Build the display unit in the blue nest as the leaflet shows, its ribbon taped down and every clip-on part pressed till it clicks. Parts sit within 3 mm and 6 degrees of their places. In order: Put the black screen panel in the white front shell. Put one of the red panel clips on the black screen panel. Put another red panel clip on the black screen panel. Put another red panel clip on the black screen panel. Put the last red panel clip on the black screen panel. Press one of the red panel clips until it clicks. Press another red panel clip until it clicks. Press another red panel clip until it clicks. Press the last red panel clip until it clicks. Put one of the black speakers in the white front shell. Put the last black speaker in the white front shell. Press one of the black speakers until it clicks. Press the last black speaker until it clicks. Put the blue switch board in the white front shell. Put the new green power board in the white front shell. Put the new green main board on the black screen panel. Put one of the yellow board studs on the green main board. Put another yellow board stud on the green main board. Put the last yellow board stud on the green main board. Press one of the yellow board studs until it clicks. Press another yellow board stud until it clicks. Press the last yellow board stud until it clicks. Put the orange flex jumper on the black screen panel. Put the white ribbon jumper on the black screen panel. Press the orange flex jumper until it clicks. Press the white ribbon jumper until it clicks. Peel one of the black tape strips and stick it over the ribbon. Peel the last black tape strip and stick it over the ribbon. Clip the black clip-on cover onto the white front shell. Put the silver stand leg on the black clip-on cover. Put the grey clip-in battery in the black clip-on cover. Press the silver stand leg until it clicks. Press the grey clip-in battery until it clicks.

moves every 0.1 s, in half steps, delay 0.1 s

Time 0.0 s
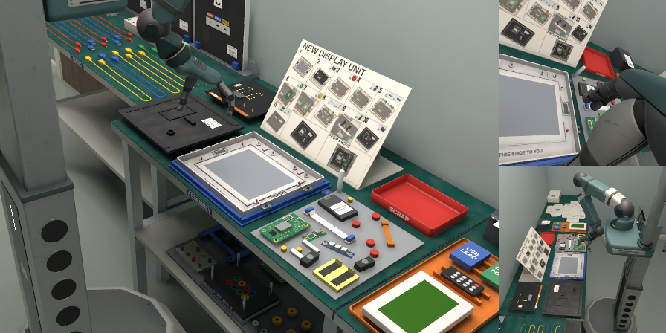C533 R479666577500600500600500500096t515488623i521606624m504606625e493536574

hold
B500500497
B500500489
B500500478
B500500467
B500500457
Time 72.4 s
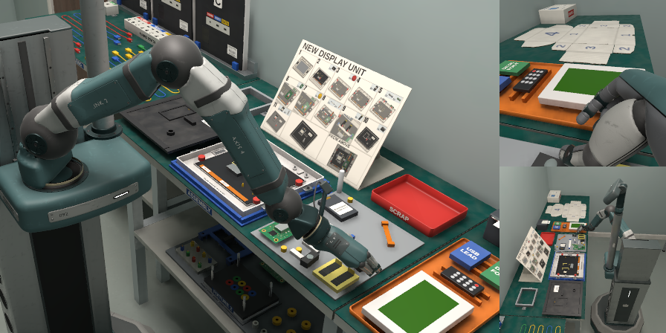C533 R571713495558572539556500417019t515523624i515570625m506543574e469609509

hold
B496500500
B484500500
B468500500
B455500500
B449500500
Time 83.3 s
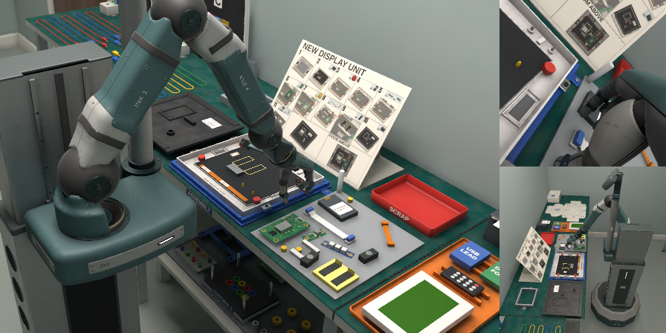C533 R542712549504600494580500559037t515511625i516583626m507543574e478587503

B564500500
B560500500
B555500500
B550500500
B544500500
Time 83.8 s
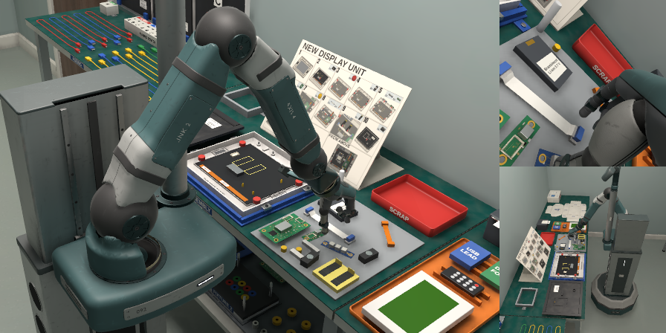C533 R562712523504600494580500559037t515511625i516583626m507543574e497587478

B537500500
B530500500
B523500500
B516500500
B508500500
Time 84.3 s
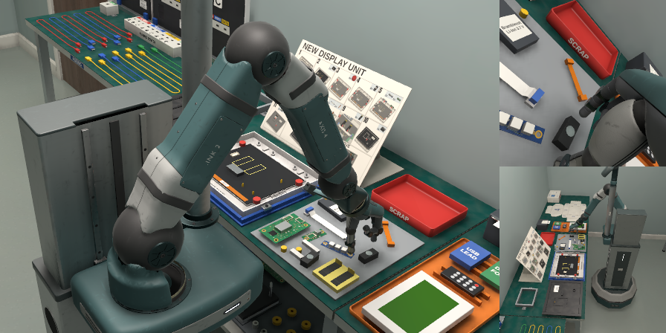C533 R572712509504600494580500559037t515511625i516583626m507543574e506587466

hold
hold
R511516515502502501500
R521534528503504503500
R515542521
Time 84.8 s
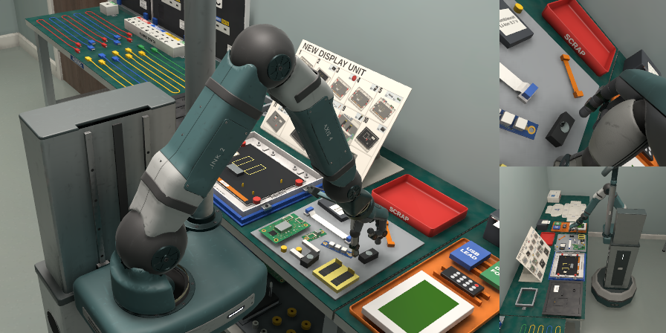C533 R574714510504600495581500559037t515511625i516583626m507543574e510590468

R504536506502502501500
R498520499
hold
hold
hold
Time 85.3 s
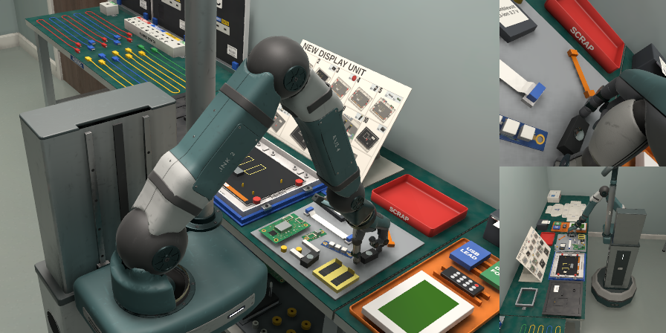C533 R576721512503600496582500558037t515511625i516583626m507543574e513593470

hold
R500500500
Rt500505500i499496500
hold
Rt501505500
Rt500504500i500494500
Rt500504500i500494500
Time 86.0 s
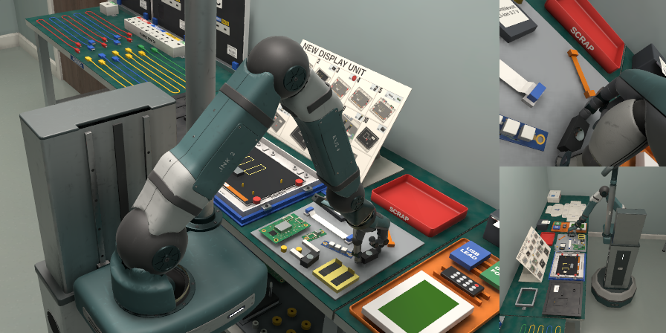C533 R576721512503600496582500558029t515516625i515578626m507543574e513593470

Rt500504500i501493500
Rt500504500i500493500
Rt500502499i500495499
Rt501506499i501492498m500500498
Rt501511498i502489497m500500497
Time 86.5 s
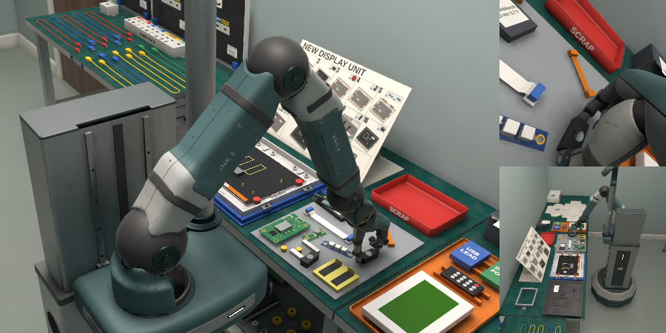C533 R576721512503600496582500558026t515517625i515573626m507543574e513593470

R500490500t501512498m500500497
R500474500t501513498i501490498m500500497
R492466503500498500500m500500497
R481468509500496500500t501511498m500500497
R476474512500496500500m500500497
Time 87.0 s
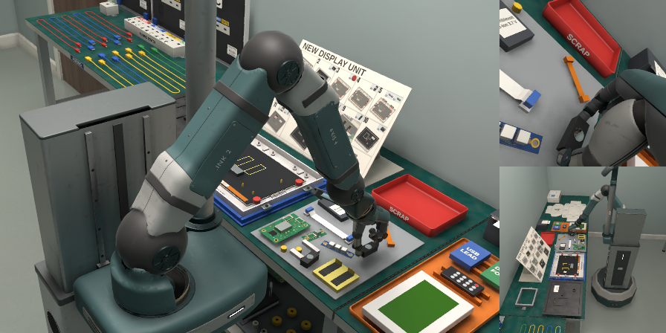C533 R574715513503600496581500559025t515518624i515572625m507543569e509589468

R476476512500496500500
R481482509500496500500m500500497
R489492506
Rm500500497
hold
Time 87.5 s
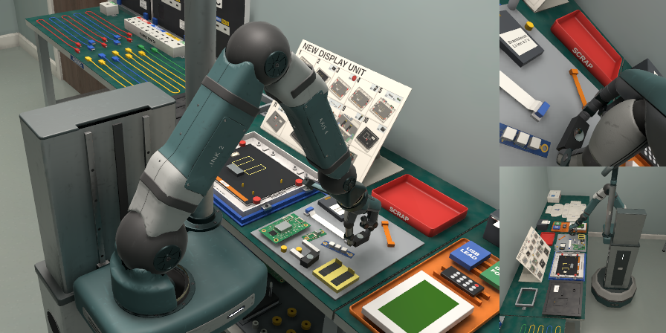C533 R570711515503600497579500561025t516518624i515572625m507543565e505587467

R500500500
Rm500501499 B498500500
B489500500
B477500500
B464500500
B454500500
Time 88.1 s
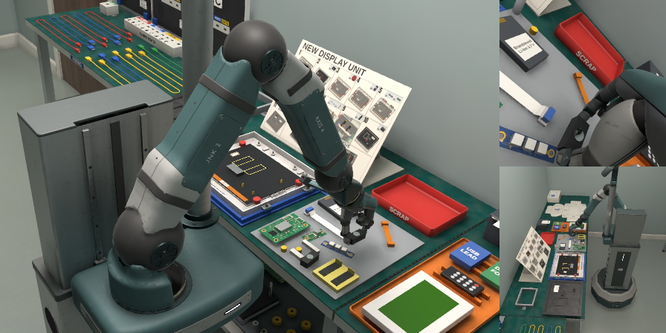C533 R566711520503600497579500561025t516518624i515572625m507544563e500587475

B446500500
B440500500
B437500499
B436500499
B439500500
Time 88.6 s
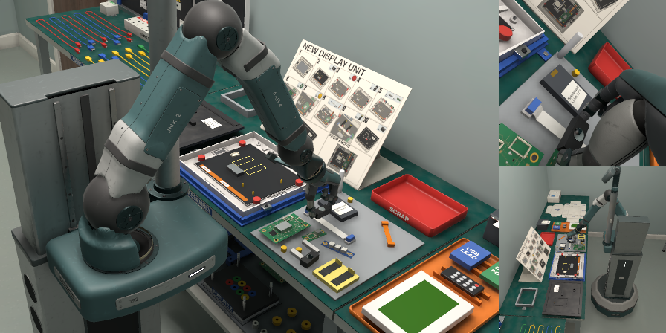C533 R547711545503600496579500561025t516518624i515572625m507544563e480587501

B443500500
B450500500
B459500500
B471500500
B483500500
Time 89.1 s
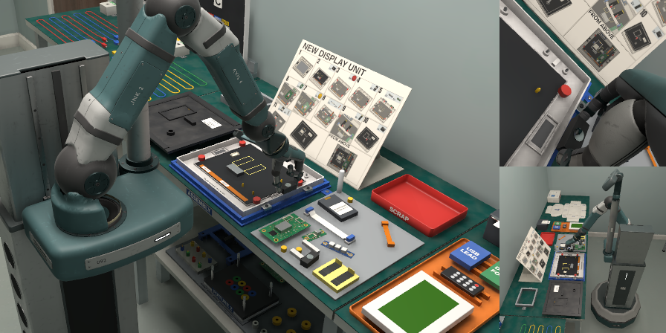C533 R531711566503600496579500561025t516518624i515572625m507544563e467587518

hold
hold
R501512498499500502500 B500500500
R499524497497500503500
R500526500
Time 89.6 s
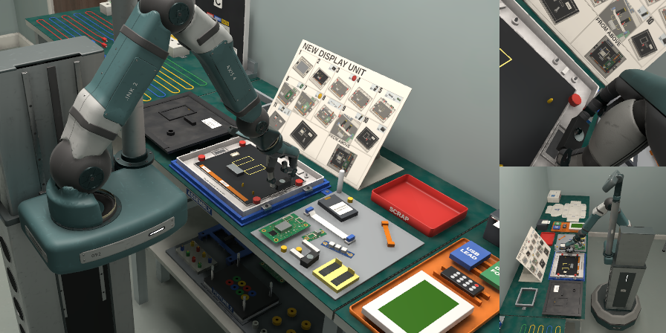C533 R529713569502600496579501561025t516518624i515572625m507544563e465588523

R501524498
R501522498500500500500
R500522500
R500514500
R498504499
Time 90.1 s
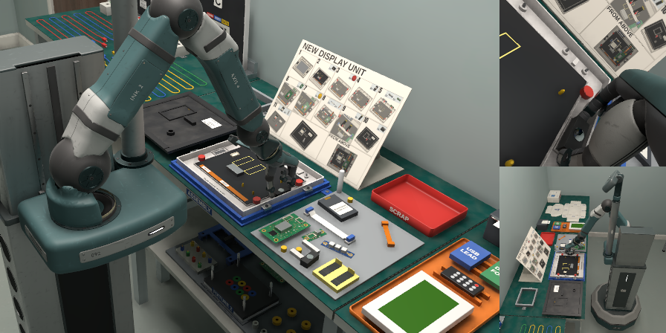C533 R529719569501600495579502561025t515518624i515572625m507544563e469591525

hold
hold
R498502499t500506499i500495499
Rt501500500i500499500
R498500499t500498500i500502500
Rt500496500i500504500
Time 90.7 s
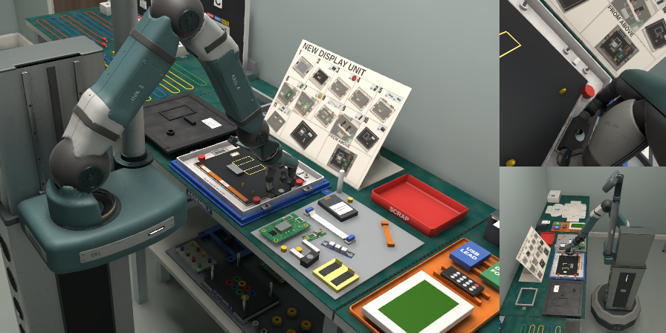C533 R529719569501600495579502561026t515517624i515573625m507544563e469591525

Rt500492500i501509500m500499503
R500496500t500494500i501509500m500500506
R500478500t500497500i500506500m500500506
R500462496502502501500i500501500m500500506
R501464470507516503500m500500505
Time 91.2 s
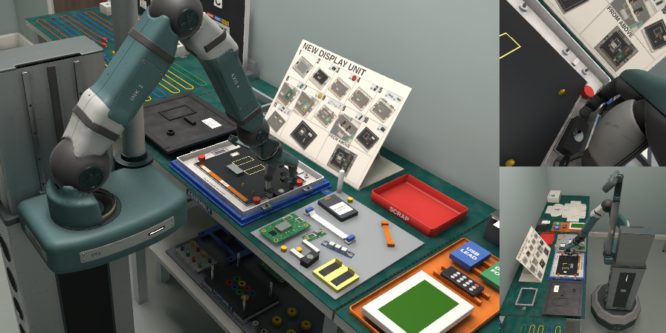C533 R529716569501600495579502561038t515511624i515583625m507544569e466589523

R506474444514530503500m500500504
R507486425518538503500
R506494416521544502500
R507498414523546503500
R508500412521546502500m500500501
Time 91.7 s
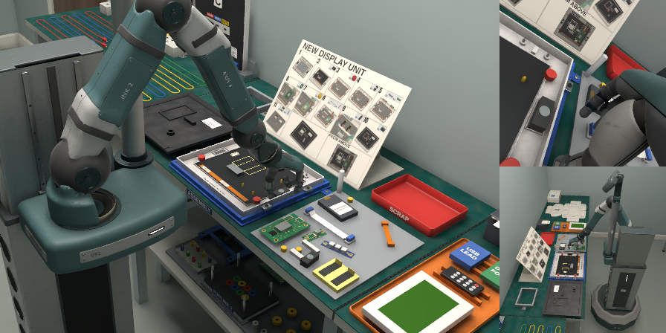C533 R530711553500599511595497532037t515511624i515582625m507544573e463584513

R508500412522546500500
R508500412522546498500
R506502412522546498500
R505502414522544498500
R505502414522544498500
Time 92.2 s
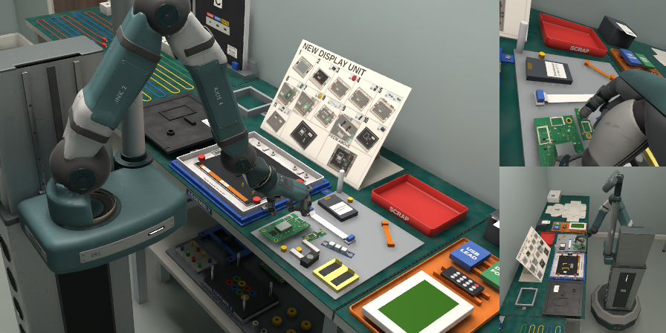C533 R532711531509595531599495488037t515511624i515582625m507544574e465583505

R505502414523544497500
R505504414523544497500
R504504417521542496500
R503508430518536494500
R501514446513526495500
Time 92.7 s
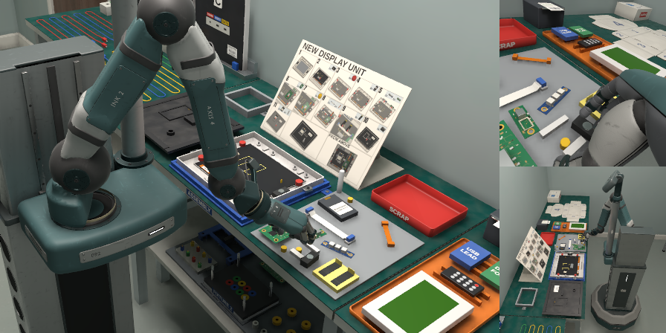C533 R533711511526587543587498452037t515511624i515582625m507544574e467584498

R501510470508514497500
hold
R500500496
hold
hold
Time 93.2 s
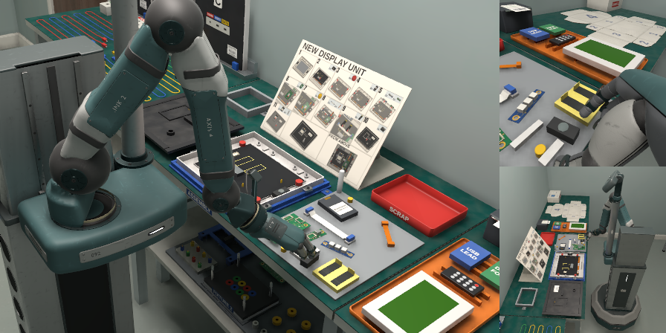C533 R534713504533583545581500441037t515511624i515582625m507544574e470586495

R500498500500500500500
R500498500494494500500
R501500503485486500500
R502498505477476499500
R503498508468468500500
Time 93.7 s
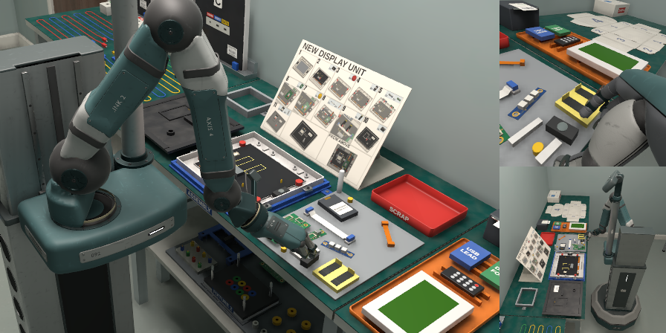C533 R534713505529587539586494450037t515511624i515582625m507544574e470585495

R503498508462464497500
R503498508460462497500
R503498510462462497500
R501498509462462497500
R501498509462462497500
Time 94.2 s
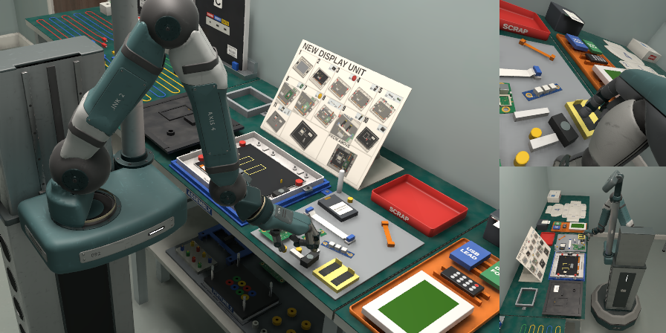C533 R534713506522597514597480488037t515511624i515582625m507544574e468584497

R501500509462462497500
R501500509461462495500
R501500509461462495500
R500502511461462495500
R500502511463462496500
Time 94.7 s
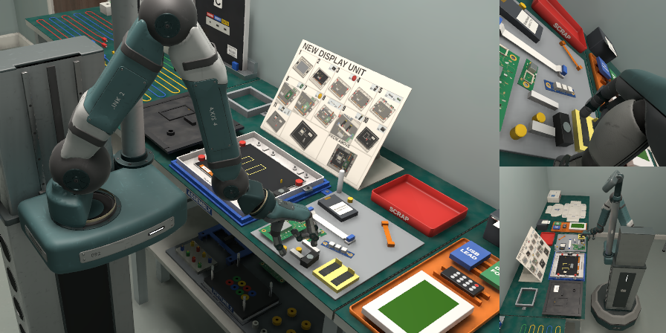C533 R535713507526596486593479531037t515511624i515582625m507544574e468584499

R499502508461462495500
R497502507461462495500
R496502509464464494500
R499502508464464494500
R500502506467470495500
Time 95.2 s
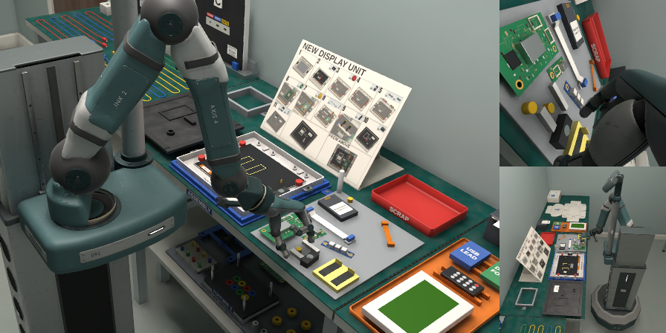C533 R535713508540584464575493566037t515511624i515582625m507544574e468584501

R498502504476476495500
R498500504484486496500
R499500502494494500500
R500500500
hold
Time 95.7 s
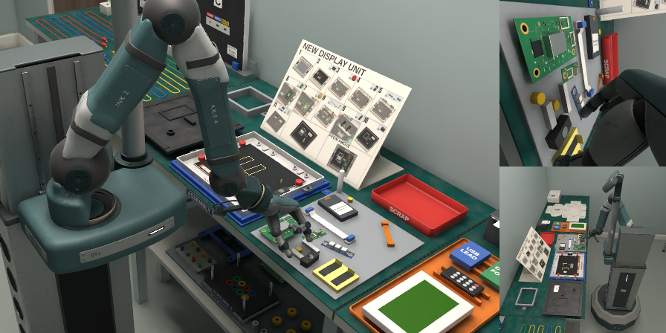C533 R535713509546579459566500575037t515511624i515582625m507544574e468585502

hold
R498498499511510509500
R498496499521522517500
R498494499526528521500
R497496501527532524500
R497496501527534524500
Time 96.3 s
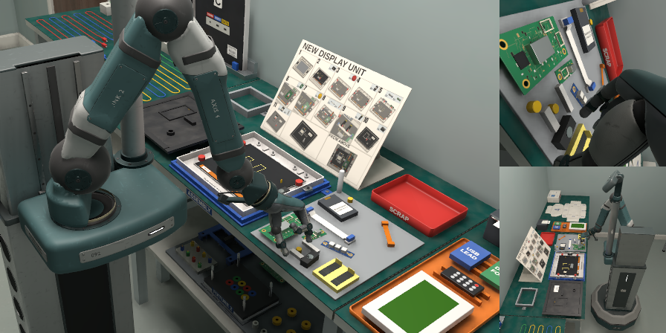C533 R534713509526591467580499560037t515511624i515582625m507544574e465583501

R496496498527536524500
R496496498525538523500
R496496498523538523500
R496496498521538524500
R496498498519538521500
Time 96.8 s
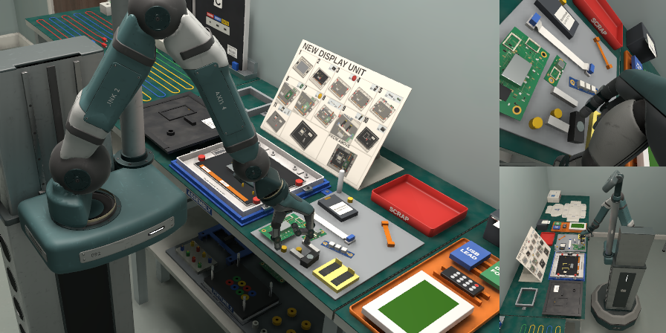C533 R532712509496599486595508529037t515511624i515582625m507544574e463581500

R496498498518534518500
R496500498513528516500
R499510497507516509500
R501522498503506503500
R500526500
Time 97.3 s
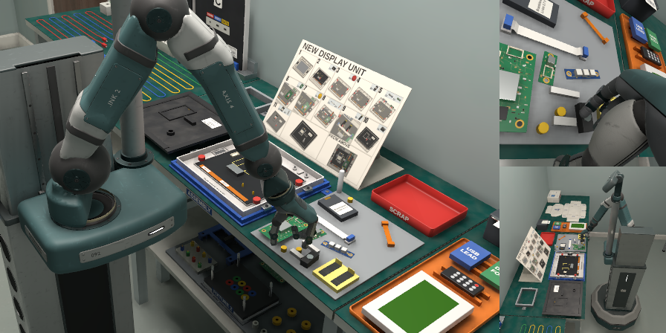C533 R530713510483598498598517510037t515511624i515582625m507544574e464582499

R500524500
R504514495
R510506491500502500500
R511500489
R510498491500502500500
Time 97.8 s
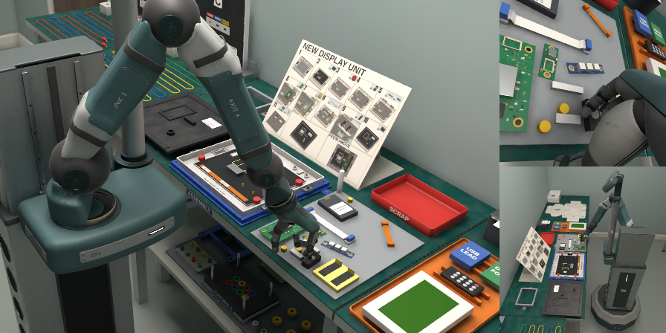C533 R532718508482598498598518509037t515511624i515582625m507544574e469585499

R504498495
R498494499
R497476501
R497462501
R498472499
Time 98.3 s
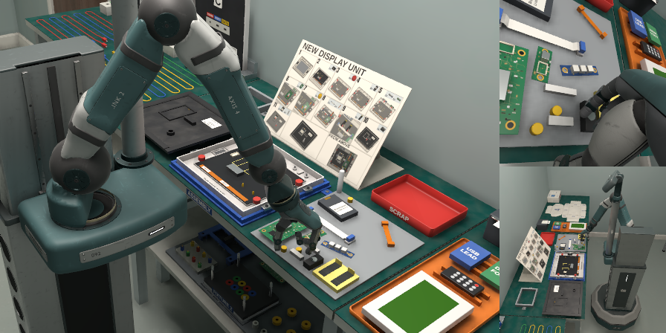C533 R532713508482598499598518508037t515511624i515582625m507544574e465583498

hold
hold
hold
R502500501494488493500
R504500502488474487500
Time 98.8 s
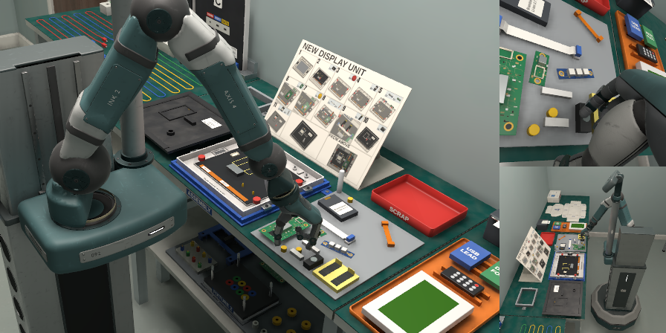C533 R533712508483599498598517509037t515511624i515582625m507544574e464582498

R504502502482464480500
R504502502479460476500
R503502503476458475500
R503504503474458474500
R504504502472458473500
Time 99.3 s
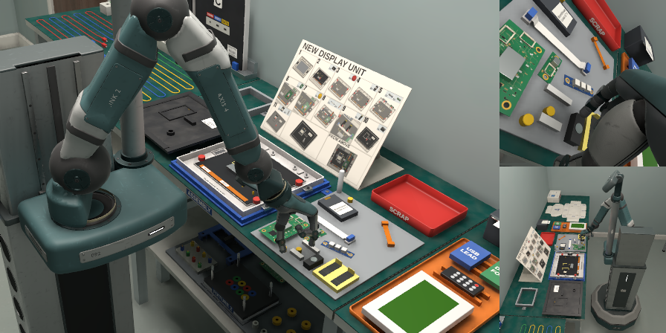C533 R535712508511596475589501545037t515511624i515582625m507544574e464582500

R502504501470460473500
R502504501469462474500
R502506501471466475500
R502506501476474479500
R502504501483482484500
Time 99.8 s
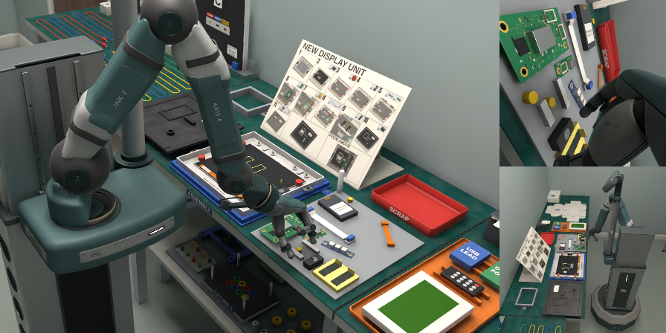C533 R537713507543581459569499572037t515511624i515582625m507544574e469585501

R502500501490490492500
hold
hold
R483494521510504506500
R466490546520506515500
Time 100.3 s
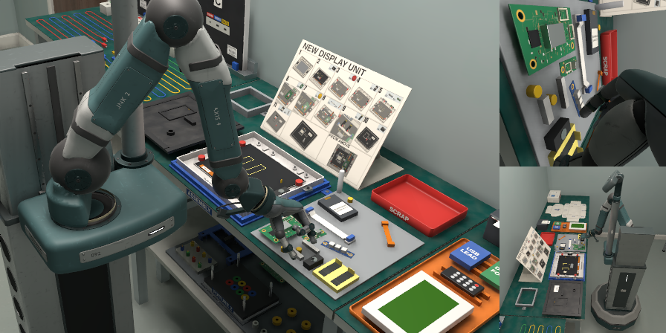C533 R537713508547578459566500575037t515511624i515582625m507544574e470586502

R448490569528510522500
R439494585532512528500
R436498593533514531500
R437498589528514531500
R449498572520512525500
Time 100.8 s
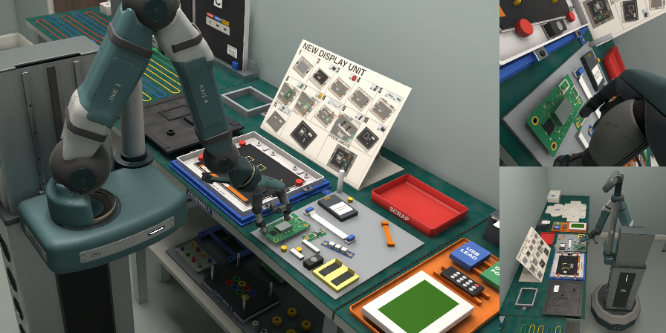C533 R520712531521596480575498566037t515511624i515582625m507544574e457580508

R463498554514508519500
R480500533509504510500
R492500514
hold
hold
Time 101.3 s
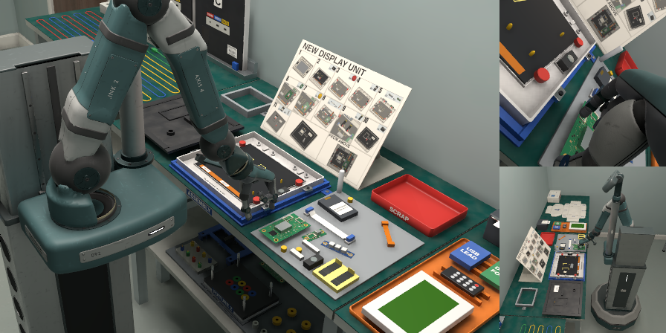C533 R514712538512598486578500563037t515511624i515582625m507544574e455579509

hold
hold
B504500500
B514500500
B529500500
B542500500
